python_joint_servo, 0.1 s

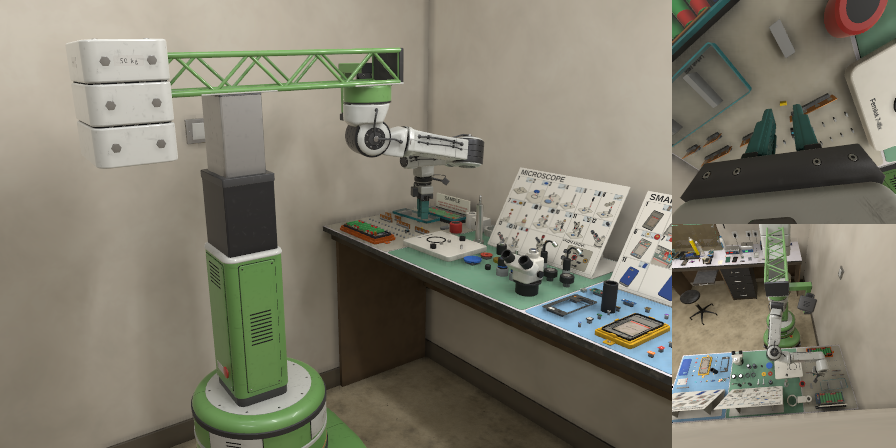R joints 13 79 -104 104 76 -79 -67, 773 280 62, 0 0 -100, -33 -94 0, 26. Torso joints 399. Base. Camera -643 -1449 671, 49 83 -28, 86 -51 -3
arm.servo_j([0.227, 1.378, -1.820, 1.807, 1.323, -1.382, -1.178])
arm.gripper.move(0.026)
torso.move(0.399)
base.move(0.000, 0.000, 0.000)

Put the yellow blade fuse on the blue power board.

arm.servo_j([0.228, 1.369, -1.819, 1.796, 1.315, -1.374, -1.161])
